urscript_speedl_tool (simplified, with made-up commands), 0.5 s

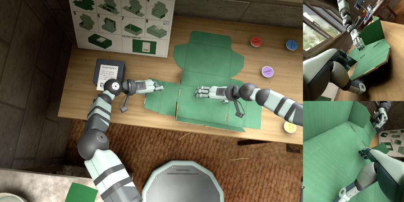R 282 1042 251, 0 100 3, -97 -1 24, 81, tips 13 -31 89, 18 110 89, 4 111 90, -11 111 87. L 27 1001 272, 45 89 8, -88 46 -15, 31, tips 13 -9 91, 13 -69 92, 5 -36 63, -8 -34 56. Base. Camera 1040, 1 97 22, 100 -1 0

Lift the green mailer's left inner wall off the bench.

right: speedl(in_tool([0.000, 0.000, 0.000, 0.00, 0.00, 0.00]), a=5)
right: rq_move(0)
right: set_thumb([0.000, 0.000, 0.000])
right: set_index([0.000, 0.000, 0.000])
right: set_middle([0.000, 0.000, 0.000])
right: set_ring([0.000, 0.000, 0.000])
left: speedl(in_tool([0.002, -0.020, -0.024, 0.04, -0.01, 0.01]), a=5)
left: rq_move(157)
left: set_thumb([0.000, 0.000, 0.000])
left: set_index([0.000, 0.000, 0.000])
left: set_middle([0.000, 0.000, 0.000])
left: set_ring([0.000, 0.000, 0.000])
set_base([0.000, 0.000, 0.000])
